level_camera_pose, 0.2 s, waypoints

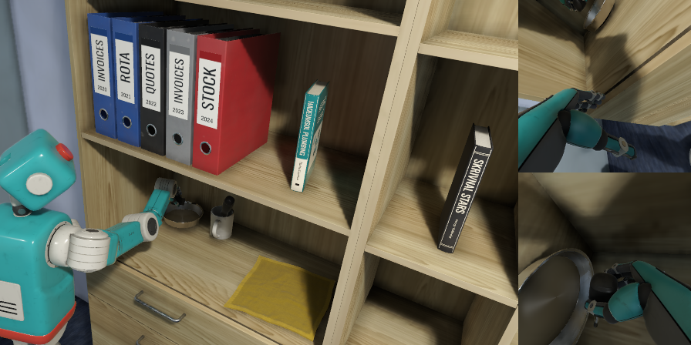R -218 767 1279, 41 85 33, -44 -13 89, 28, tips 10 12 82, 14 50 83, 3 50 83, -8 47 81, -18 47 73. L -414 823 995, 0 100 0, -16 0 -99, 63, tips 10 8 81, 14 -69 82, 3 -70 83, -8 -70 80, -19 -69 68. Camera 849, 5 44 90, 99 -11 0
R445692570541585533456487589028t500500500i500500500m500500500r500500500l500500500 L396706499500600500484500401063t500500500i500500500m500500500r500500500l500500500

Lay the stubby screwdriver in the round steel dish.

R445694570541585533456487589013t500523493i500489498m499492498r501495499l500501500
